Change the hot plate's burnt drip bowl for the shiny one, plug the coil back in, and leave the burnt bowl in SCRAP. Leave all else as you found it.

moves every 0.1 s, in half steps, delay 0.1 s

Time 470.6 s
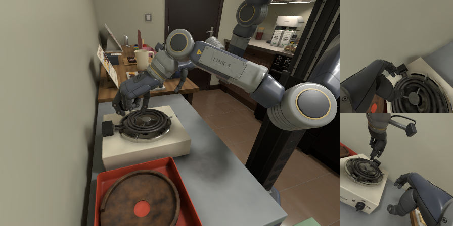C532 R501560405461591489412460475057t515510624i524583625m506583625r490540566l479539560e585566471 L473561358486599510595510531044t515483625i524424625m506423625r490460564l479461558e574538323

R524484536500492502500 L590480456490510514500
R527484535500490500500 L590480456490510513500
R527484535500490500500 L588480456488510512500
R523484530500492500500e501466565 L589480454488510514500e598538494
R515490519500494500500e497476540 L591480454490510514500e605536505
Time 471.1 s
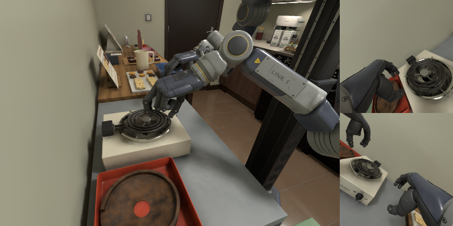C532 R508555413461591485416458467057t515510624i524583625m506583625r490540566l479539560e585560489 L496554345473596502594526521044t515483624i524424625m506423625r490460566l479461559e598551316

Re498492514 L588480456490508513500e602536519
L573484463490508511500
L553488472493506507500
L529494486
hold
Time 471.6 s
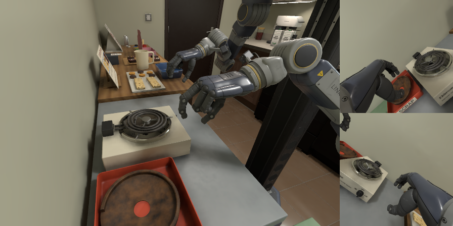C532 R511553416461591484417458464057t515510624i524583625m506583625r490540566l479539560e585557495 L519548333460592495591540510044t515483624i524424625m506423625r490460566l479461559e623559321

L500502500500500500500
L500500500
R504498501
hold
hold
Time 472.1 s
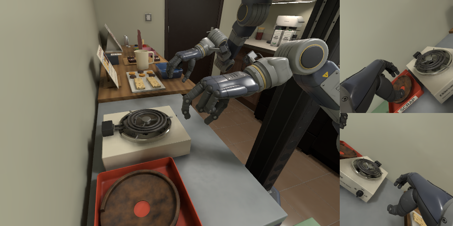C532 R510553416461591484417458464057t515510624i524583625m506583625r490540566l479539560e585557495 L520548332460591495591540510044t515483624i524424625m506423625r490460566l479461559e624560321

hold
L502500500
hold
hold
hold
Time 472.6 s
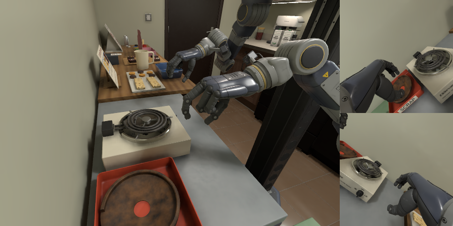C532 R510553416461591484417458464057t515510624i524583625m506583625r490540566l479539560e585557495 L520548332460591495591540510044t515483624i524424625m506423625r490460566l479461559e624560321

hold
hold
hold
hold
hold
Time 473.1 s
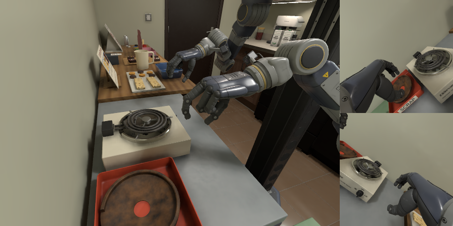C532 R511553416461591484417458464057t515510624i524583625m506583625r490540566l479539560e585557495 L520548332460591495591540510044t515483624i524424625m506423625r490460566l479461559e624560321

done
